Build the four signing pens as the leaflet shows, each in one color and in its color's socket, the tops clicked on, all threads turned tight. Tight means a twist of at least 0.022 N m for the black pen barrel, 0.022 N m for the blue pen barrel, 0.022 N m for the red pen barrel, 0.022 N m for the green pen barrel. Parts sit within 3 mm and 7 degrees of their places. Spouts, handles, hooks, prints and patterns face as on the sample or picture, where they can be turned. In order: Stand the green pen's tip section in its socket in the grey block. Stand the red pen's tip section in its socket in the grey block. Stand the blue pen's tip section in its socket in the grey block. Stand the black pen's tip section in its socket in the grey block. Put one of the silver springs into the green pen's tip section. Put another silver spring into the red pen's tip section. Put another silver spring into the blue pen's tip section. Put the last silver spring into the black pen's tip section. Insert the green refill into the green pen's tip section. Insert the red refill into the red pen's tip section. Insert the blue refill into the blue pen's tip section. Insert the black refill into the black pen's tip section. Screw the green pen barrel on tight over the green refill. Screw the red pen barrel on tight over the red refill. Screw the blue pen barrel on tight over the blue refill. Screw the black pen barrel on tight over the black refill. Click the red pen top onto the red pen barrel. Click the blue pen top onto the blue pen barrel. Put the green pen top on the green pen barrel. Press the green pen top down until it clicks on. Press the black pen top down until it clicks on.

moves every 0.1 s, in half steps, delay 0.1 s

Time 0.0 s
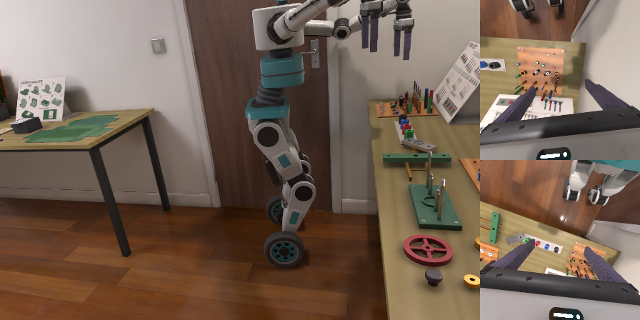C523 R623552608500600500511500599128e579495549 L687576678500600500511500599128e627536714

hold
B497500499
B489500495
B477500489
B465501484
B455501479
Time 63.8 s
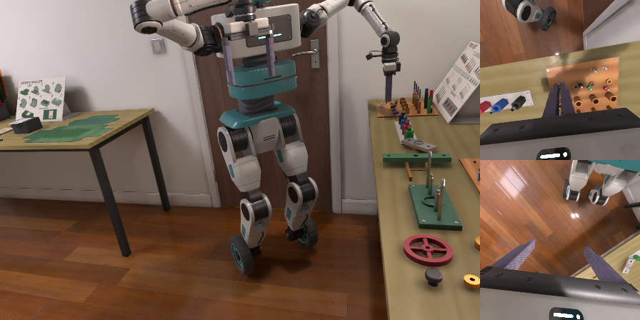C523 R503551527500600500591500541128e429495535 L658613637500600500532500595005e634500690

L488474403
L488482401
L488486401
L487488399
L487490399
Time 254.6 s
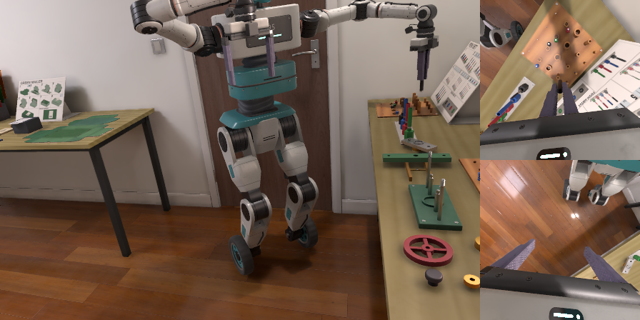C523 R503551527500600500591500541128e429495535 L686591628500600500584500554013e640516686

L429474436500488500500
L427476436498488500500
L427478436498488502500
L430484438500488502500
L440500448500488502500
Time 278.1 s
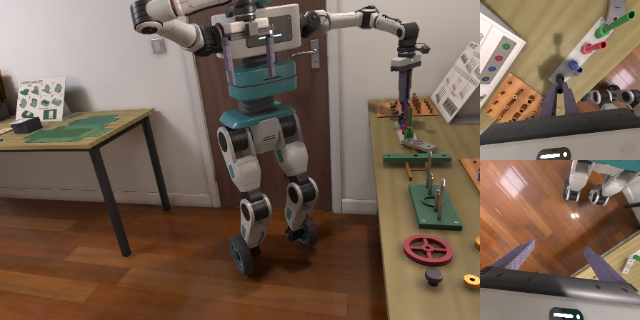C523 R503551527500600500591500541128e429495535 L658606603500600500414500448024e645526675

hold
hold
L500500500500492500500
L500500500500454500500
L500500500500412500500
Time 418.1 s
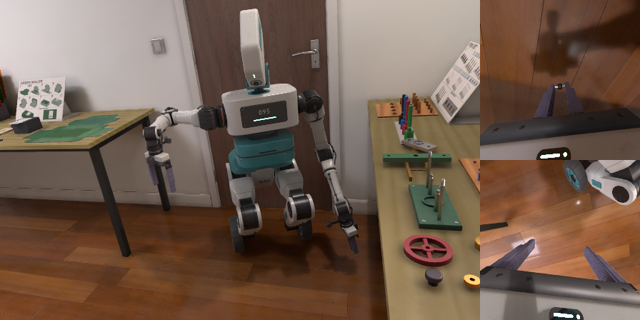C523 R386677622500600500569500428128e400613699 L608799608523597501494500600026e588681659

B500500436
B500500441
B500500446
B500500451
B500500457
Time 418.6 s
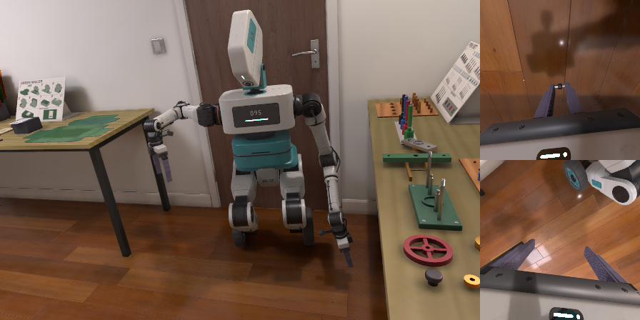C523 R382677649500600500552500415128e410613719 L596799589523597497515500599026e588681644

R500500498 B500500463
L500500502 B500500469
B500500476
B500500483
R500500498 L502500500 B500500489
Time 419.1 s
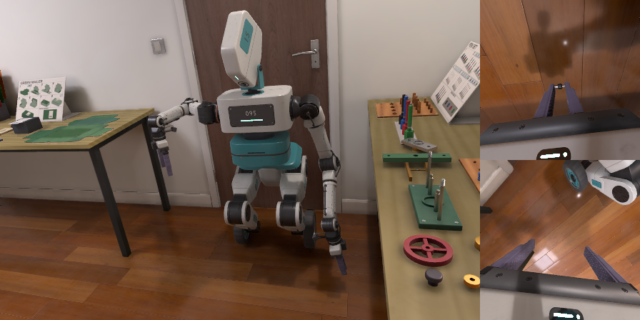C523 R383677666500600500540500408128e420613732 L586799577522597493529500596026e585681633

hold
hold
hold
R500498500 L500498500
R500494500e500494500 L500492500e500494500
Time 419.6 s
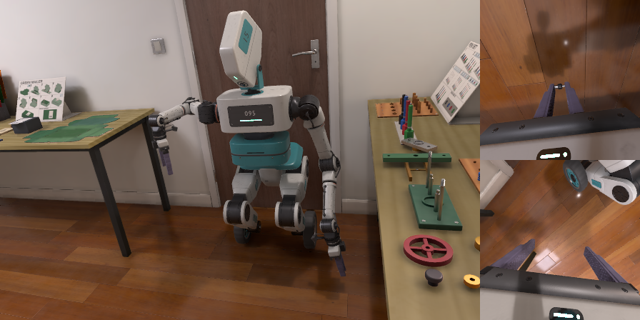C523 R383677668500600500538500408128e420613733 L585799576522597493530500595026e586681633

R500486500e500486500 L500486500e500486498
R500478500e500478500 L500478498e500478498
R500472500e500470500 L500472498e498470498
R500464502e502462502 L500464500e498464498
R500458502e502458502 L498458500e500460500
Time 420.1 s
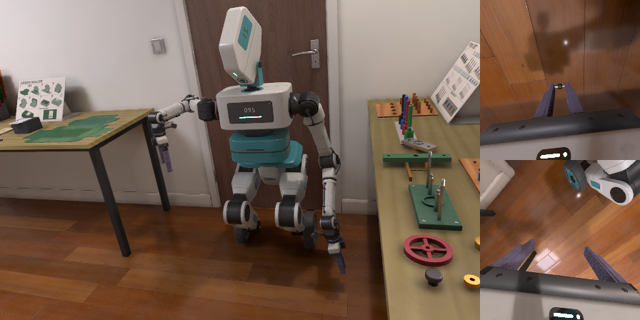C523 R383672668500600500539500408128e420606733 L585793576522597493530500595026e585674633

R500452500e500458500 L498454500e503458504
R500450500e498456500 L500450500e505458505
R500454500e500458500 L500452500e503458506
R500458500e500460500 L500458500e500460500
R500460500e500460500 L500462500e500460498
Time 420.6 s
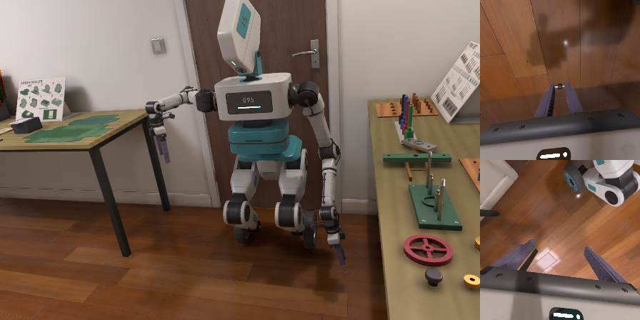C523 R383659668500600500538500408128e420595733 L585780576522597493530500595026e586662634

R500460500e500460500 L500460500e500460500
R500464500e500460500 L500462500e498460498
R500462500e500460500 L500462500e498460498
R500458500e500458500 L500458500e500460500
R500458500e500460500 L500458500e500460500
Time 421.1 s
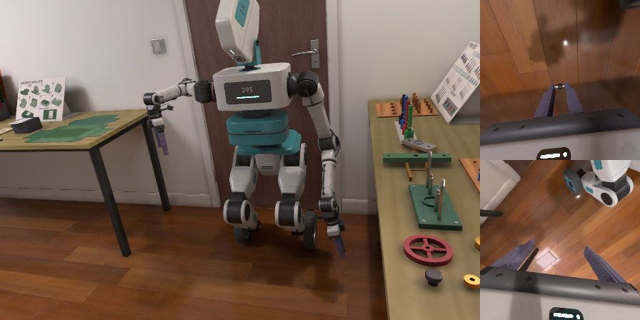C523 R383648668500600500538500408128e420583733 L585769576522597493530500595026e586651634

R500462500e500460500 L500462500e500460498
R500460500e500460500 L500460500e500460500
R500460500e500460500 L500458500e500460500
R500460500e500460500 L500460500e500460498
R500458500e500458500 L500460500e500460500
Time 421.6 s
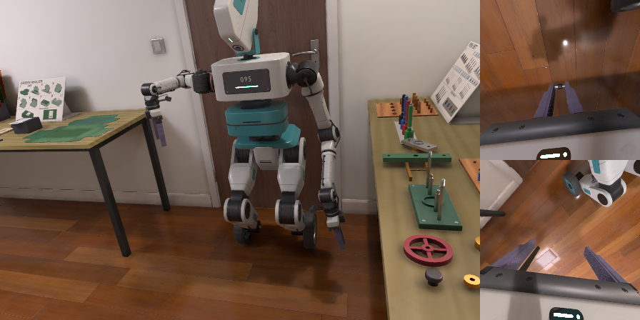C523 R383636668500600500538500408128e420572733 L585758576522597493530500595026e586640634

R500458500e500458500 L500460500e500460500
R500462500e500460500 L500460500e500460498
R500460500e500460500 L500458500e500458500
R500460500e500458500 L500460500e500458498
R500458500e500458500 L500460500e500458498
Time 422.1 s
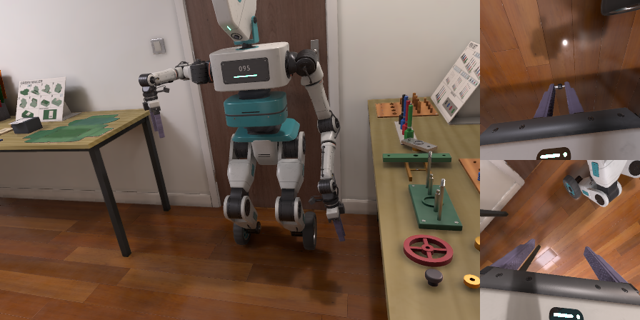C523 R383626668500600500538500408128e420563733 L585748576522597493530500595026e586631634

R500458500e500458500 L500458500e500458500
R500458500e500458500 L500456500e500458500
R500460500e500458500 L500458500e500458500
R500460500e500458500 L500460500e498460498
R500458500e500458500 L500460500e500460500
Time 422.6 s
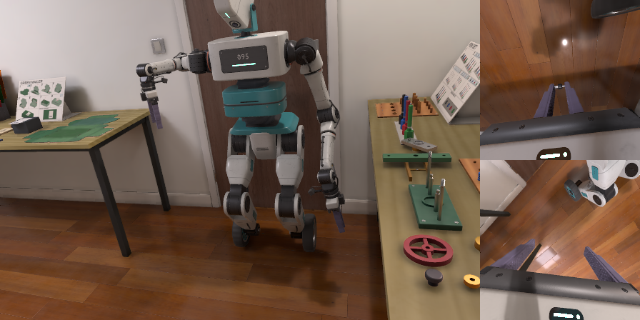C523 R383614668500600500538500408128e420549733 L585735576522597493530500595026e586617634

R500458500e500460500 L500458500e500460500
R500460500e500460500 L500460500e500460500
R500462500e500460500 L500462500e498460498
R500458500e500458500 L500460500e500460500
R500460500e500460500 L500460500e500460500
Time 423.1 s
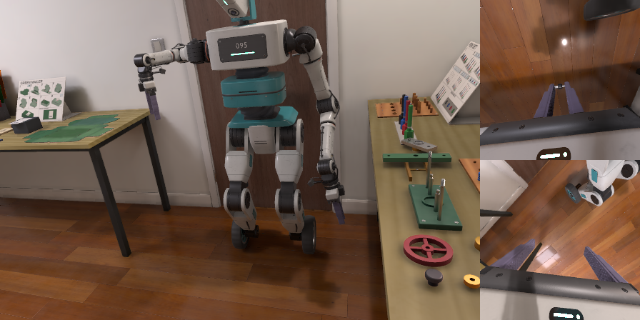C523 R383602668500600500538500408128e420538733 L585724576522597493530500595026e586606634

R500464500e500462500 L500462500e500460498
R500468500e500462500 L500468500e495462495
R498474500e502468500 L500476500e495466493
R500484500e502478500 L500484500e497478494
R500492500 L500490500e500490500
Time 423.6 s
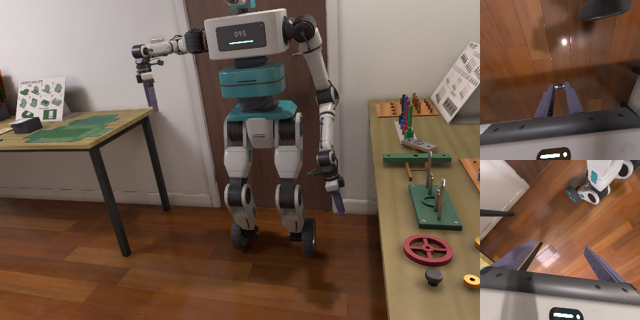C523 R383594668500600500538500408128e421529733 L585715576522597493530500595026e585597632

R500496500
L500498500
hold
hold
L500484498500504502500
L499464494500508502500
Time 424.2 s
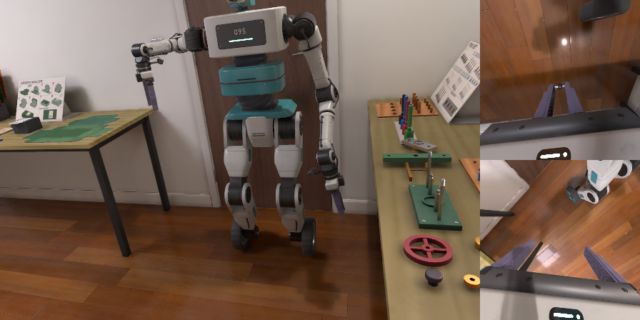C523 R383593668500600500538500408128e421529733 L585715576522597493530500595026e585596632

L498444488503514504500
L495430485503518504500
L493418483503520506500
L495410483505522505500e556472508
L495408483505524505500e558470497
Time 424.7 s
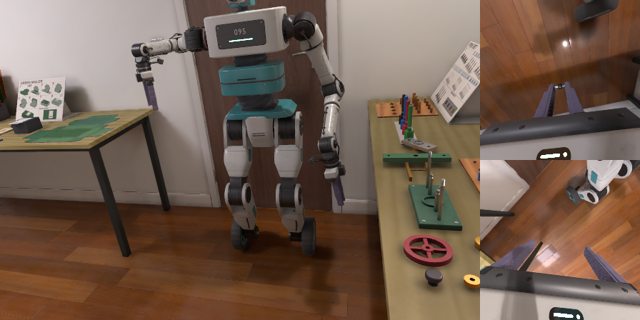C523 R383593668500600500538500408128e420529733 L584696572517598492545500589026e598590638

L495410483505524507500
L495410483505524507500
L497408482505524505500
L497408484505526505500
L499406486505530505500
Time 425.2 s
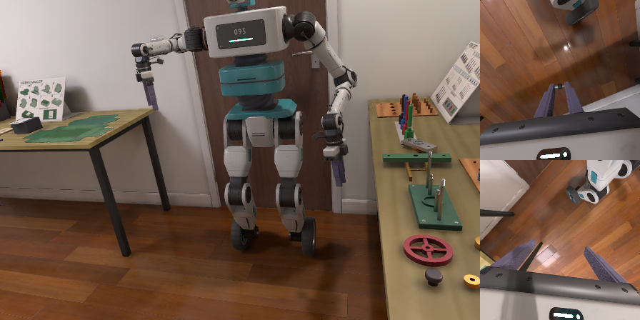C523 R383593668500600500538500408128e420528733 L583673568510599492562500578026e609584637

L500406488505532503500
L502408489504532501500e549456471
L502408491504534501500
L503410493505536503500
L505410493507536503500
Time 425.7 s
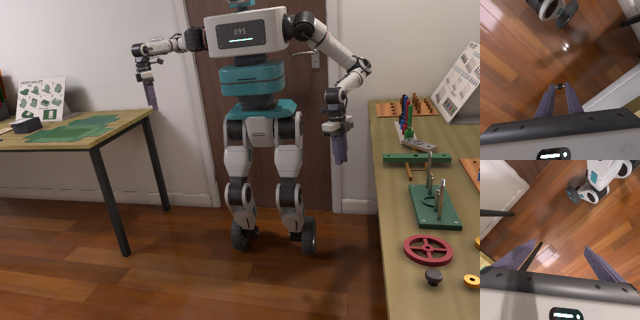C523 R383593668500600500538500408128e420528733 L583645565505600494585499553026e625570629

L505410493506536501500
L503410493504536501500
L503410493504534501500
L505410495504534501500
L505412493504534501500
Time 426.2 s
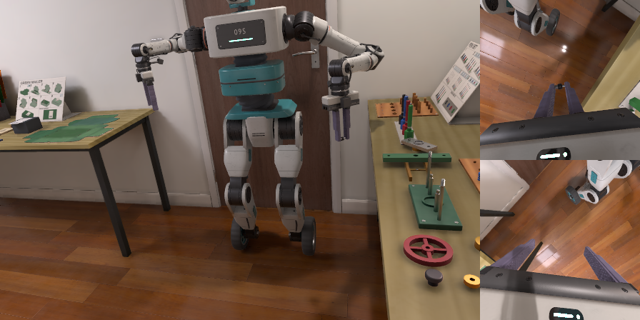C523 R383593668500600500538500408128e420528733 L583620563502600497598499521026e632558621

L503422495504530501500e522448467
L503436495504526501500e521446470
L504454497504518501500e512462479
L502472498502510502500e506476489
L500488498500506500500
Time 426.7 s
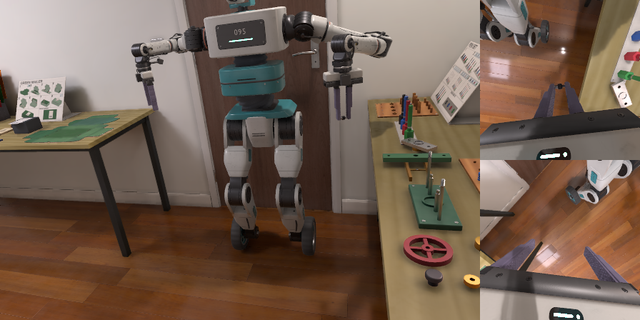C523 R383593668500600500538500408128e420529733 L584603563500600500600500498026e636549616

hold
hold
L502500500
B501500506
B503500516
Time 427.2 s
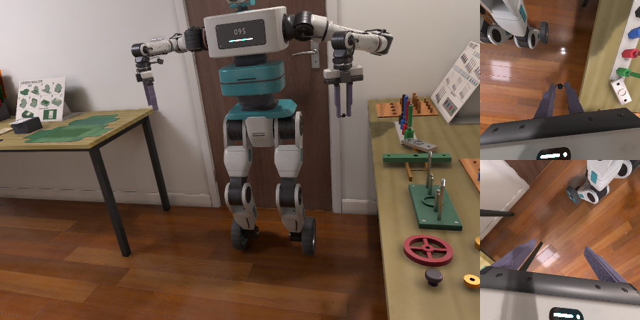C523 R383593667500600500539500408128e420528732 L585602563500600500600500496026e636547616

R500500498 B505500529
R499500496 B508500541
B510501551
L500500500 B511501559
L502500502 B512501566
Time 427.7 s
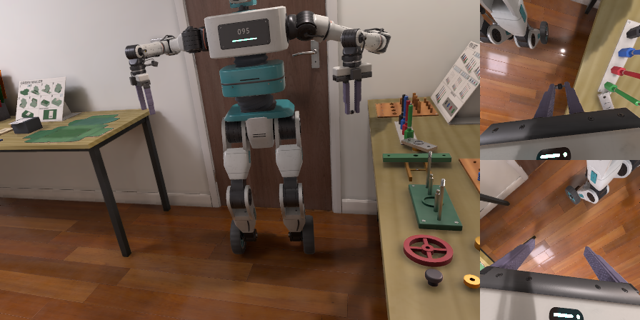C523 R381593645500600500551500414128e410528718 L596602570500600500599500510026e639547628

R500498500 L502500502500498500500 B513501572
R500500498 B513501575
R502500498 B513501576
L500500502 B513501576
B513501573
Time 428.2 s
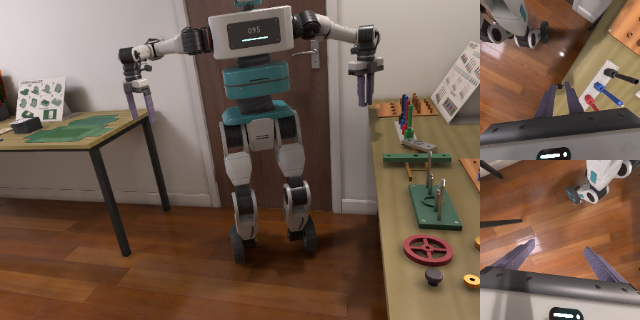C523 R389593598500600500575500434128e394528673 L617602593500600500591500541026e639548664

B513500568
B512500562
B510500554
R498500502 L500500500 B508501544
B506501533
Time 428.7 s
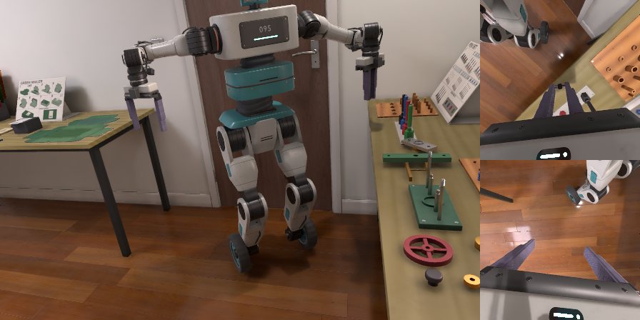C523 R403593569500600500587500451128e391528645 L626602612500600500581500559026e634548684

L500500498 B503500522
B501500510
R498500502 L498500498
L500500498500502500500
hold
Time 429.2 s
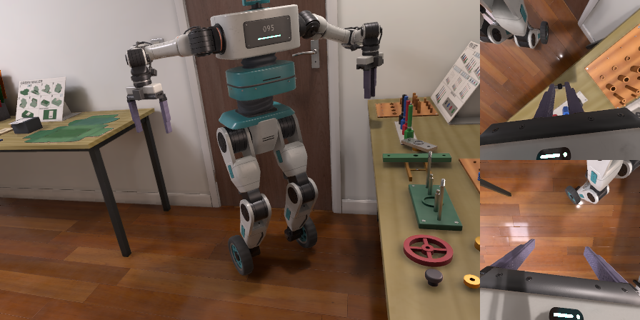C523 R407593563500600500590500456128e392528636 L628602616500600500578500563026e632547690

hold
L510508510500502500500
L523516524500506500500
L534526539500510500500
L546534550500514500500
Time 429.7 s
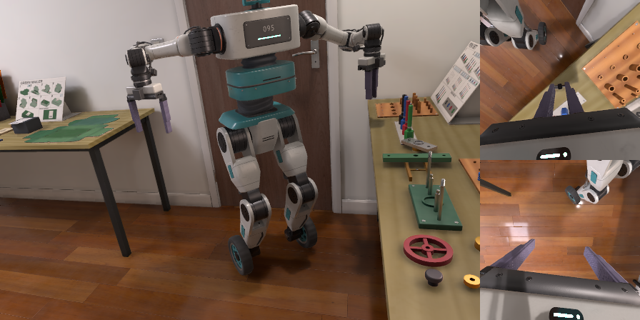C523 R407593563500600500590500456128e392528636 L632605621500600500581501559026e627552695

L554542559502516500500
L559544564502516498500
L559544566500518498500
L557542565500518498500
L551538556502516498500
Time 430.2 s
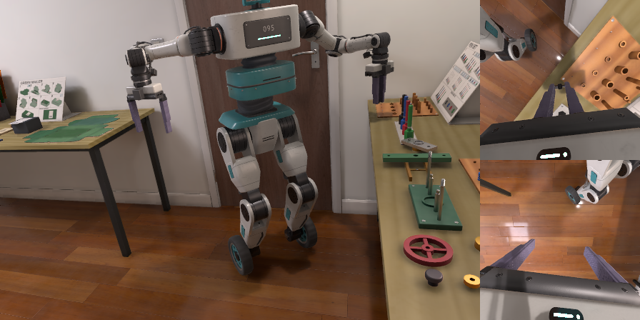C523 R407593563500600500590500456128e392528636 L646616637499600499588501547026e615556704

L543532547502514498500
L531522533
L520514521500504498500
L510506508500504500500e496506499
L502502502500502500500
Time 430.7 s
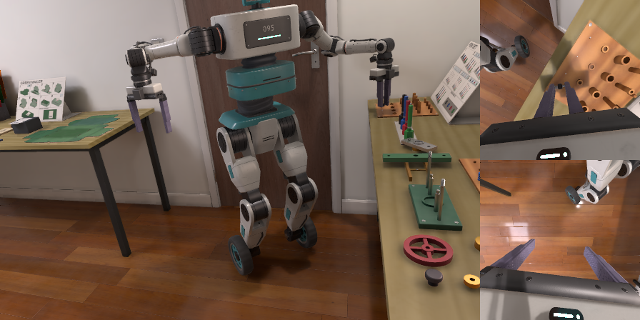C523 R407593563500600500590500456128e392528636 L655622647500600500592500539026e611555708

hold
hold
hold
L500504500
L500510500
L500518500
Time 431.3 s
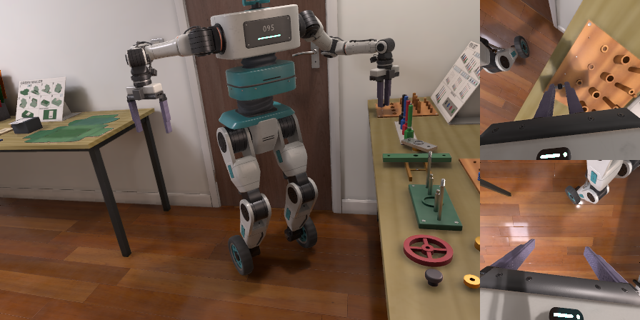C523 R407593563500600500590500456128e392528636 L655623647500600500592500539026e610556707

L500524502
L500524502
L498520502
L500516500
L500510500
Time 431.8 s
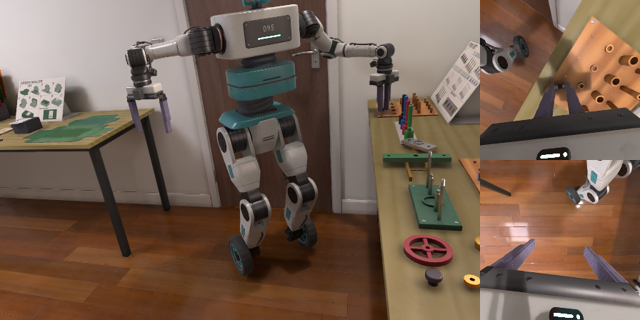C523 R407593563500600500590500456128e392528636 L655628647500600500592500539026e609557707

hold
hold
hold
L500500500500500500510
hold
hold
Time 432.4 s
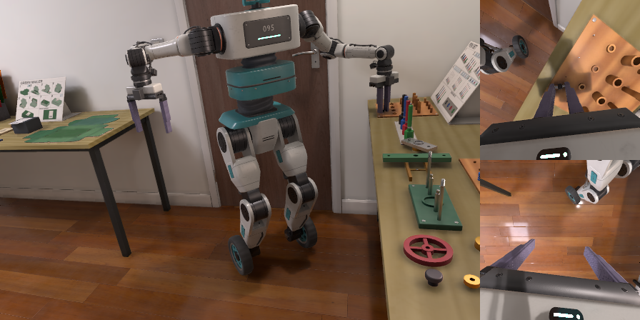C523 R407593563500600500590500456128e392528636 L655630647500600500592500539030e609558707

hold
hold
hold
hold
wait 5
L500484500
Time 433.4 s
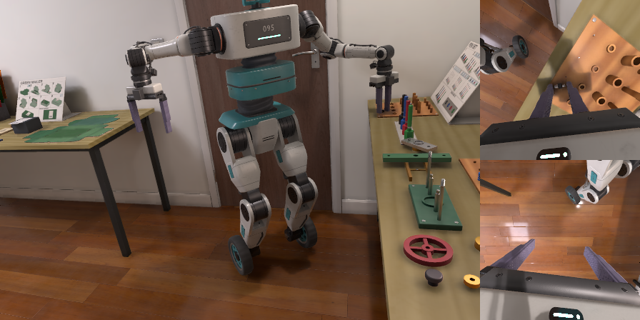C523 R407593563500600500590500456128e392528636 L655630647500600500592500539036e609558707

L500468500500498502500
L500470502503488506500
L498482502504478509500
L498492502504470511500
L498496502506468513500
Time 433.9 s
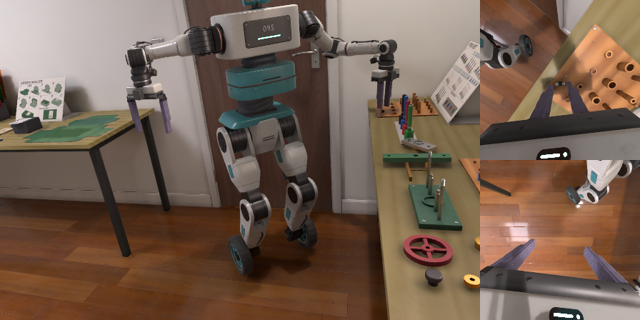C523 R407593563500600500590500456128e392528636 L655624647494600501585504552036e612557705

L498498502507466515500
L498500502507466515500
L496500503507466515500
L498500500505466513500
L498500500505466513500e515494491
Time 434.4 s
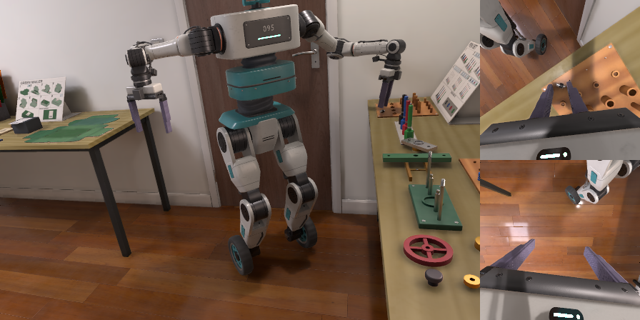C523 R407593563500600500590500456128e392528636 L654624648481598503566511575036e616558701

L498500500506468513500e522478496
L498500500506468513500
L498500500505466513500e513494492
L498500500505466515500
L498500500507466515500e513490494
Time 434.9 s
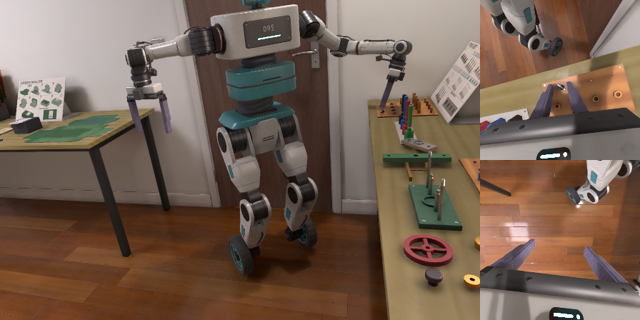C523 R407593563500600500590500456128e392528636 L654624648467595500537513592036e620556699

L498500498506466513500e514482497
L498500500506466513500
L500500500505466513500
L500500498505466513500
L498500498506468513500
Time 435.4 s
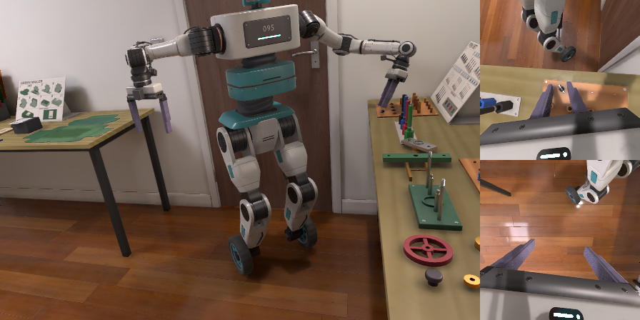C523 R407593563500600500590500456128e392528636 L653624648456589492503511599036e623554698

L500500498506468513500e508490499
L500500498506466513500e511480502
L500500498505466513500
L502500498504470511500
L502500498504476511500
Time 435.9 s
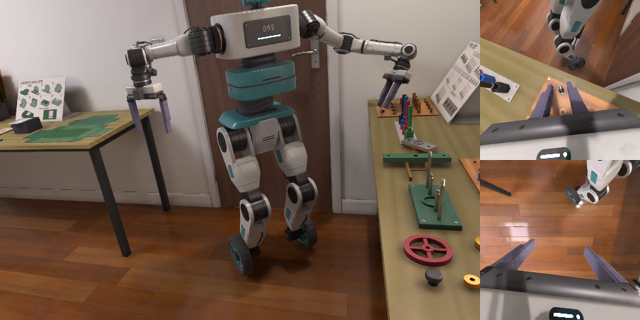C523 R407593563500600500590500456128e392528636 L653624647449584480469503595036e624553697

L500500500503484508500
L500500500501490504500
L500500500
L500500500500498500500
hold
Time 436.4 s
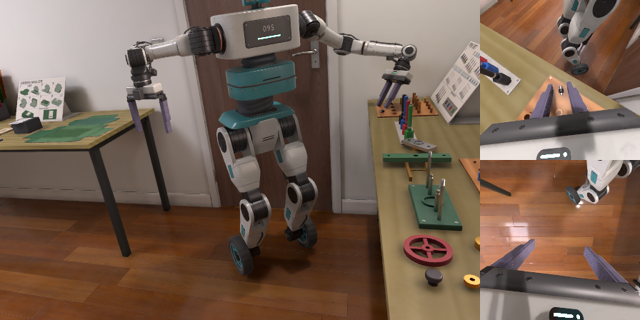C523 R407593563500600500590500456128e392528636 L653624647447582477460500592036e623554697

L500500500
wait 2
L500504500500500500487
L500508500
L500514500500502500500
L498518500
